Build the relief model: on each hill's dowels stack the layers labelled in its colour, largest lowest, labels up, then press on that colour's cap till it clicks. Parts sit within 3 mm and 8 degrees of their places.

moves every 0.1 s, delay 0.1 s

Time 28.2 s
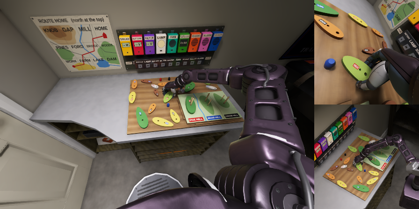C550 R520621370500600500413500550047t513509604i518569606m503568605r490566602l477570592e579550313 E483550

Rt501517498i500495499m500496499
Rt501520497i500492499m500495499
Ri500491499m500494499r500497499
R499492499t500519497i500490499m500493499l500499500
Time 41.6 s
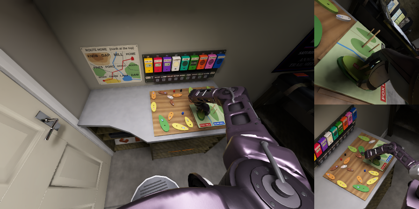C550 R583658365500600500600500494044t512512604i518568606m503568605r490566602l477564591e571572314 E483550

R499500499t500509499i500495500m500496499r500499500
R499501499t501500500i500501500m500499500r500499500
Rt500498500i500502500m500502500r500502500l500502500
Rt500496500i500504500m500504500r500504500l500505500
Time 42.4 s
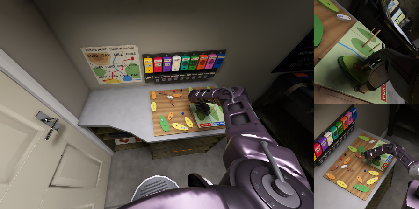C550 R582658365500600500600500494067t512500604i518580606m503580605r490578602l477579590e571572314 E483550

R499458498e518470497
R497456497500499500500e517469496
R493467497
R487483495500498499500
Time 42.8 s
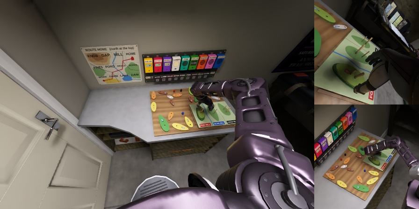C550 R582643365500600500600500495068t512499604i518579605m503580605r490580602l477579590e577562313 E483550

R471494491500495500500
R454498486500492500500e490492507
R444501483500490500500e482490511
R443503482499490500500e475492514
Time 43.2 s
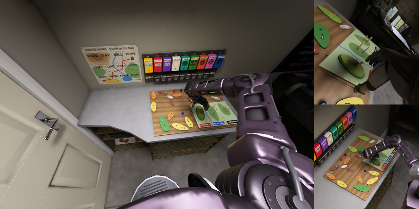C550 R568640361500600500600500503068t512499604i518579605m503580605r490580602l477579590e577558314 E483550

R443505482499490500500e473494513
R444505483500490500500e468496514
R443506482500489500500e465497513
R443505483500490501500e462498512
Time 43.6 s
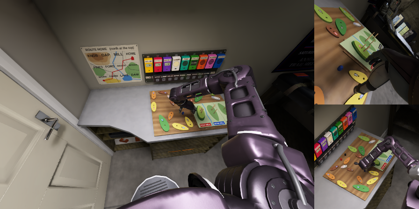C550 R549642355500600500599500516068t512499604i518579605m503580605r490580602l477579590e566555319 E483550

R443505482500490501500e458501511
R445505482500490500500e459501508
R451504484499491500500e461504506
R460504487499493500500e466499503
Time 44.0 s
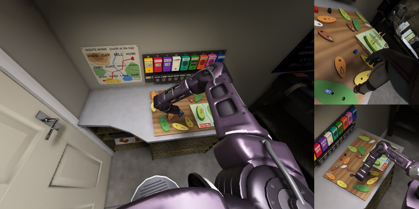C550 R524645347500600500595500531068t512499604i518579605m503580605r490580602l477579590e550555324 E483550

R472503491500495501500e471499502
R481500494500497501500e479494501
R490501496500498500500
hold
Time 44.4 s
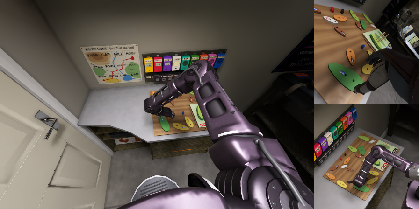C550 R514644344500600500593500537068t512499604i518579605m503580605r490580602l477579590e538553325 E483550

R500499499500500500500
hold
hold
R499511499
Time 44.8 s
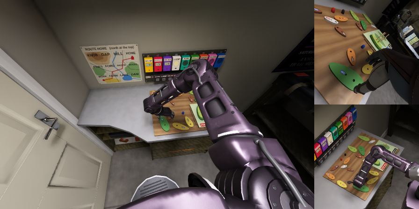C550 R514644344500600500593500538068t512499604i518579605m503580605r490580602l477579590e537553325 E483550

R499522499
R500530499
R500530500
R501528499
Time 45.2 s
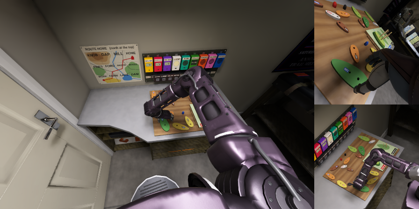C550 R514653344500600499593500537068t512499604i518579605m503580605r490580602l477579590e535559324 E483550

R500523499
R500517499
R499512499e494508498
R499508499
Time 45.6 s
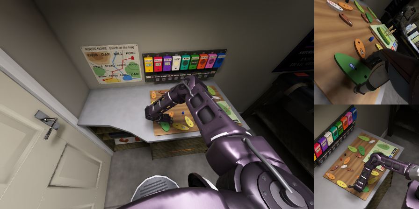C550 R514662344500600499593500538068t512499604i518579605m503580605r490580602l477579590e533567323 E483550

R499505499
hold
hold
hold
R500500499t500505500i500494500m500495500r500495500l500495501
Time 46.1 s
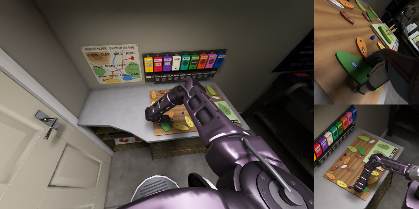C550 R514664344500600500593500538068t512499604i518579605m503580605r490580602l477579590e532569323 E483550

hold
Rt500505500i500494500m500495500r500495500l499495501
Rt500505500i500494500m500495500r500495500l499498500
Rt500505500i500494500m500495500r500495500l499500499
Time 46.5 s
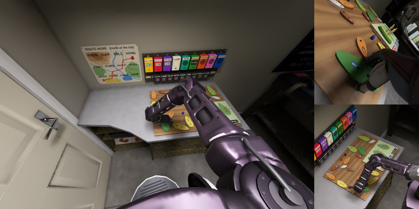C550 R514664344500600500593500538057t512504604i518573605m503574605r490575602l478570593e532569323 E483550

Rt500501500i500498500m500495500r500495500l499501499
Ri499500500m500498500r500495500l499502498
Rt501508500i499496500r500495500l499499498
Rt501516499i500492499m500498499r500499500
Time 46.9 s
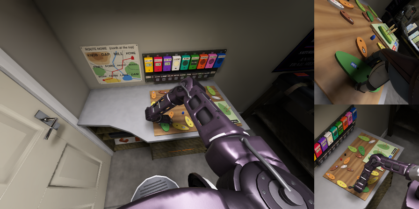C550 R514664344500600500593500538054t512504604i518571605m503571606r490569602l477569593e532569323 E483550

R499500499t501522498i500490499m500496499r500498500
Rt500520498
R499492499t500520498i500489499m500494499l500499500
R499478499
